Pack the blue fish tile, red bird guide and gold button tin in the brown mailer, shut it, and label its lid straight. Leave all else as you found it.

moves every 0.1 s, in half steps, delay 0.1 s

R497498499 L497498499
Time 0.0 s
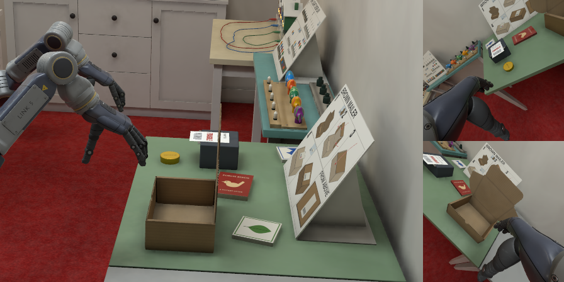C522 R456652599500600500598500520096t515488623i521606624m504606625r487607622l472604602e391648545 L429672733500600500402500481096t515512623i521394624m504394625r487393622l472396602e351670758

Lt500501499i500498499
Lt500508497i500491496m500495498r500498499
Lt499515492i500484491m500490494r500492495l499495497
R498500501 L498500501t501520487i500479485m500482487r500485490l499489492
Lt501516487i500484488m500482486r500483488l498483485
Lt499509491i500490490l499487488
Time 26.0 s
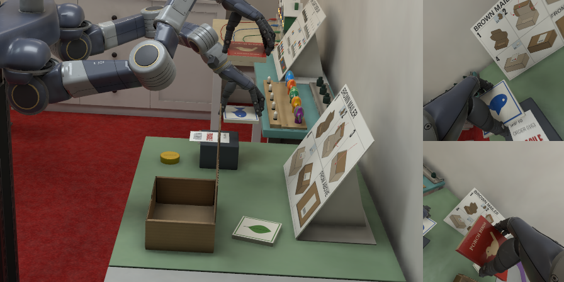C522 R529609680501599484600499498091t515494625i521601626m504599625r488599622l472605601e472611639 L531669730502600500400502498095t515507624i521397625m504397626r487397622l472402606e463622798

Lt499457500r501506501
B497497500
B490490500
B482481500
B475472500
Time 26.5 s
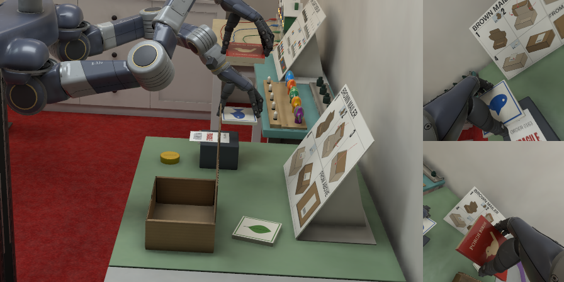C522 R527610679501599484600499498091t515495625i521601626m504599625r488599622l472605601e471611637 L529670728501600500400501498095t515507624i521397625m504397626r488397622l472402606e461622796

B468465500
B463460500
B459456500
B457454500
B455453500
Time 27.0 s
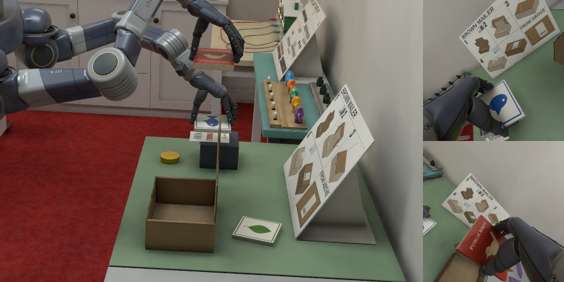C522 R506609657501599484600499498091t515495625i521601626m504599625r488599622l472605601e452611618 L508669707502600500400502498095t515507624i521397625m504397626r488397622l472402606e443622777

Rt499539500 B456453500
B458455500
B462459500
Lt501458500r500507501 B467464500
B473471501
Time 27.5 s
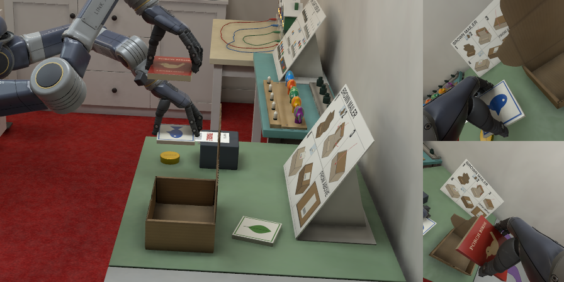C522 R483609633501599485600498498091t515494625i521601626m504599625r488599622l472605601e429611594 L485669683502600500400502498095t515507624i521397625m504397626r488397622l472402606e419622753

B480479501
B488487500
hold
hold
hold
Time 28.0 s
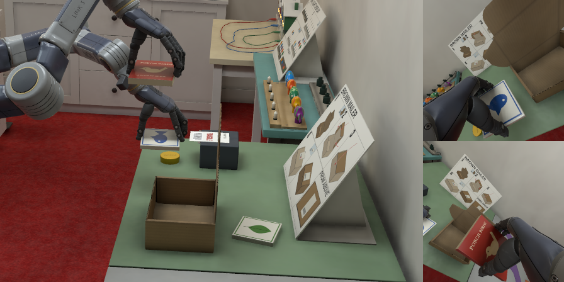C522 R475609625501599485600498498091t515494625i521601626m504599625r488599622l472605601e419611584 L477669675502600500400502498095t515507624i521397625m504398626r488397622l472402606e409622743

hold
hold
hold
Rt498538500m500484500
hold
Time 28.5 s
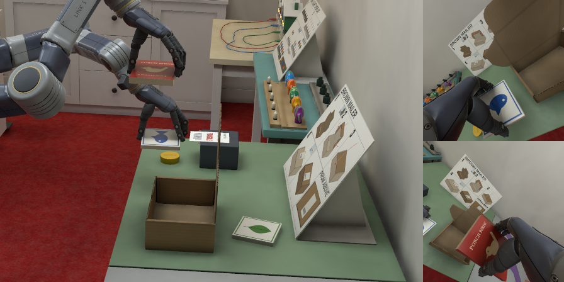C522 R475609626501599484600498498091t515494625i521601626m504599625r488599622l472605601e419611584 L477669675502600500400502498095t515507624i521397625m504398626r488397622l472402606e409622743

hold
hold
hold
Re495488491
Re490478480
Re486472478
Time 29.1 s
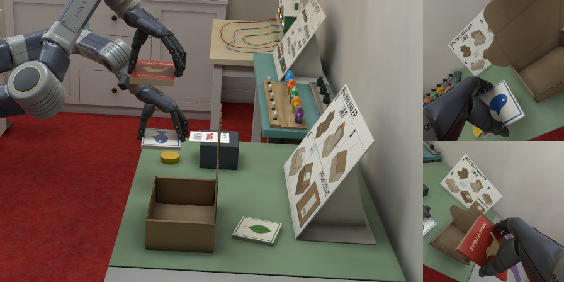C522 R476609626501599484600499498091t514494625i521601626m504599626r488599622l472605601e419610583 L477669675502600500400502497095t515507624i521397625m504397626r488397622l472402606e409622743

hold
Re495490494
hold
hold
hold
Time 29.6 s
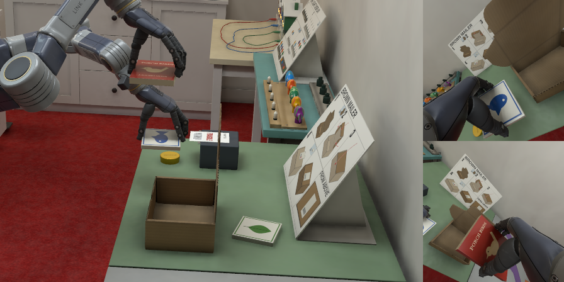C522 R476609626501599484600499498091t514494625i521601626m504599626r488599622l472605601e417605580 L477669675502600500400502498095t515507624i521397625m504397626r488397622l472402606e409622743

R501522497 L498496519
R505550497 L501496540500502500500
R511574499 L502498560500504500500t502458500i499517503r500507502
R512588501 L501498567500504500500e463508542
R512598498 L500498561500504500500e469506532
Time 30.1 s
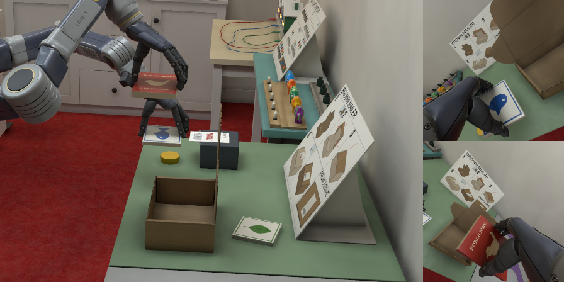C522 R477619626501599484600499498091t514494625i521601626m504599626r488599622l472605601e418612577 L478669683502600500400502499095t515507624i521397625m504398626r488397622l472402606e405623748

R510600497 L500498543e476504524
R512598496 L499498521
R512598496e498556479
R514600497500498500500
R516598496 Lt499458500r500505501
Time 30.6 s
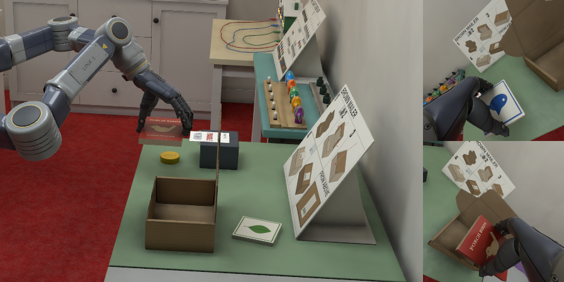C522 R481647626501599484600499498091t514494625i521601626m504599626r488599622l472605601e419629571 L478669693502600500400502501095t516507624i520397625m504398626r487398622l472402606e400624754

R517594498 L497498499
R520588499e494548497
R519572497e496536500
R514550497e496526502
R508524498e499512503
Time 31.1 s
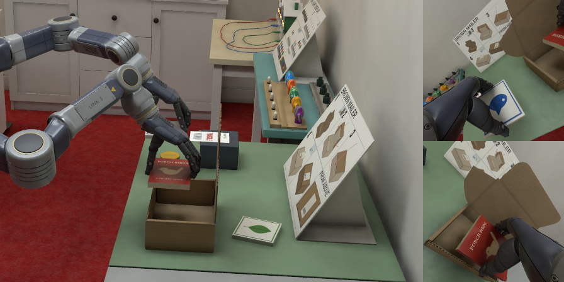C522 R487672625501599484600499499091t514494625i521601626m504599626r488599622l472605601e418642570 L478669693501600500400501501095t516507624i520397625m504398626r487398622l472402606e400624754

hold
hold
Lt498458500
hold
hold
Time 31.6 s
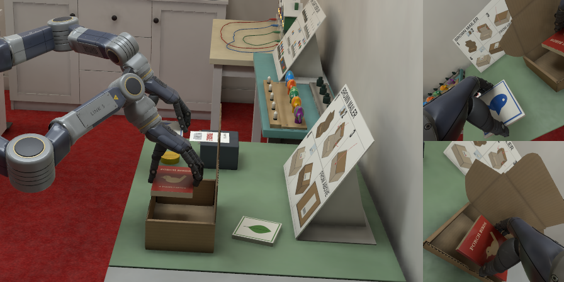C522 R488675625501599484600499499091t514494625i521601626m504599626r488599622l472605601e418644570 L478669693501600500400501501095t516507624i520397625m504398626r487397622l472402606e400624754

hold
hold
R497496499
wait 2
Rt499537500i500482503r500491501
R506508499
R520526499
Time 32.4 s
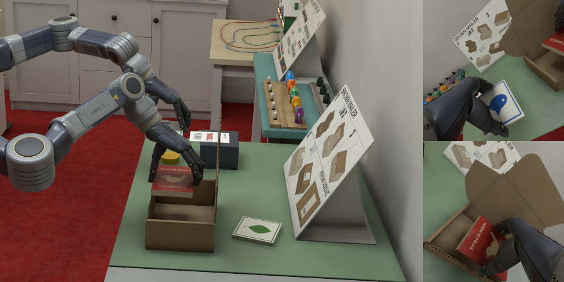C522 R488675625501599484600499499091t514494624i521601626m504599626r487598622l472605601e418644570 L478669693501600500400501501095t515507624i520397625m504398626r487397622l472402606e400624754

R524546499
R520558499
R511566499
R502568499e493532504
R497562499e494524501
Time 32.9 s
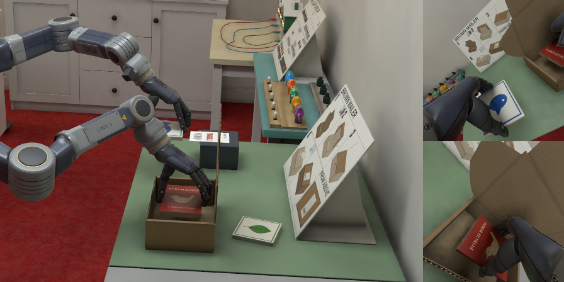C522 R494690625501599484600499499091t514494624i521601626m504599626r487598622l472605601e418650572 L478669693501600500400501501095t515507624i520397625m504398626r487397622l472402606e400624754

R497548499
R497538499
R497528499
R497518499
hold
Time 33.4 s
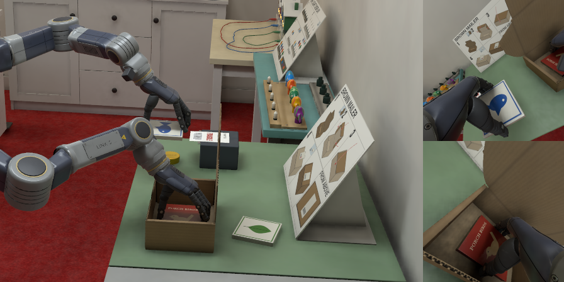C522 R494702625501599484600499499091t514494624i521601626m504599626r487598622l472605601e416655572 L478669693501600500400501501095t515507624i520397625m504398626r487397622l472402606e400624754

hold
hold
R496498497t499519502i500491502m500492501r500496501
Rt501500500i500499500m500499500r500500501
R499498498500502500500t500499500i500501500m500502500r500502500l500502499
R499498498t500498500i500503499m500503500r500503500l500503498
